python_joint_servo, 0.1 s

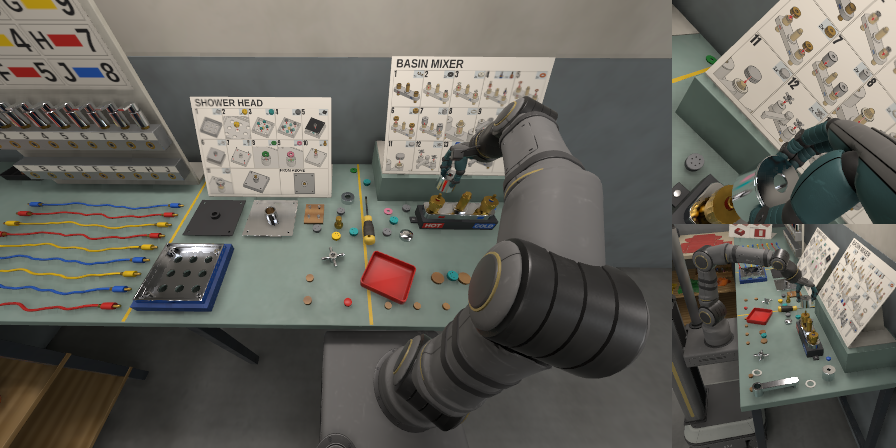R joints 37 -1 12 95 18 53 -30, 477 -132 971, 0 0 -100, 100 -2 0, 40, tips 13 11 104, 20 64 105, 6 64 105. Torso joints 364. Base. Head 0 50. Camera 16 158 1331, 64 0 -77, 0 -100 0
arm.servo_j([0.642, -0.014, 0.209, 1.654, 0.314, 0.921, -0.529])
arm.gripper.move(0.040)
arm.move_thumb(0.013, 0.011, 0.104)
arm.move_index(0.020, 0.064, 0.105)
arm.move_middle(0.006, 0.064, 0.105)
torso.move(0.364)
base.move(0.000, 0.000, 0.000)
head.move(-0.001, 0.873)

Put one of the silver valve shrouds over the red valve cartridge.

arm.servo_j([0.639, -0.013, 0.208, 1.718, 0.329, 0.859, -0.553])
arm.gripper.move(0.026)
arm.move_thumb(0.014, 0.025, 0.103)
arm.move_index(0.019, 0.057, 0.104)
arm.move_middle(0.006, 0.057, 0.103)
